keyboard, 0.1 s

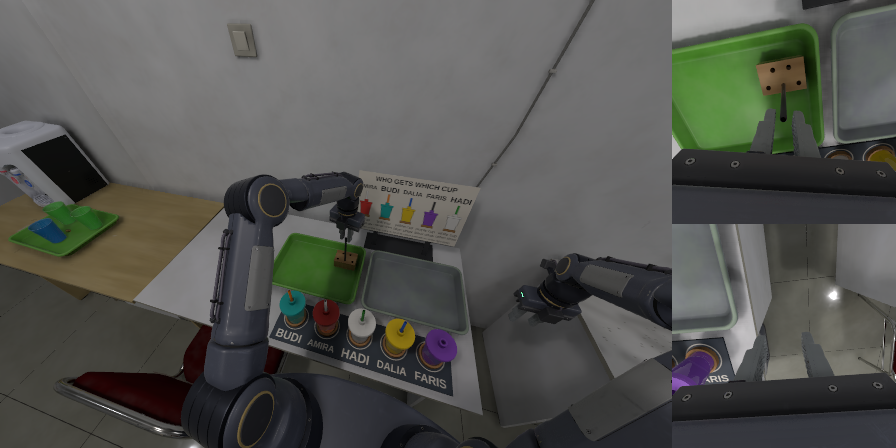R 520 626 264, 0 100 0, 96 0 -27, 39. L 36 605 552, 0 100 0, 86 0 -51, 19. Base. Camera 789, 0 70 72, 100 0 0

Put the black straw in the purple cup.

L> f4
